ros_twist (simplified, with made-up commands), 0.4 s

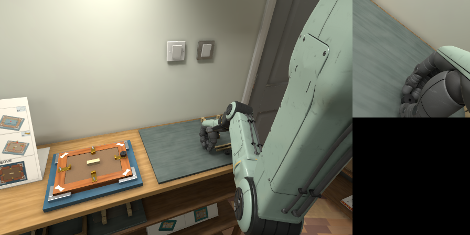R 486 -239 42, 0 0 -100, 98 -22 0, 16, tips 20 37 148, 30 70 150, 8 73 150, -13 49 75. Base. Camera 6 258 588, 71 -48 -52, -53 -85 5

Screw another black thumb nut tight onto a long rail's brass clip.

twist: {linear: {x: 0.000, y: 0.000, z: 0.054}, angular: {x: 0.00, y: 0.00, z: 0.00}}
gripper: {position: 0.001}
thumb: {thumb_x: 0.000, thumb_y: 0.009, thumb_z: -0.001}
index: {index_x: 0.000, index_y: -0.004, index_z: -0.001}
middle: {middle_x: 0.001, middle_y: -0.005, middle_z: -0.002}
ring: {ring_x: 0.000, ring_y: 0.003, ring_z: -0.006}
cmd_vel: {linear: {x: 0.000, y: 0.000}, angular: {z: 0.000}}
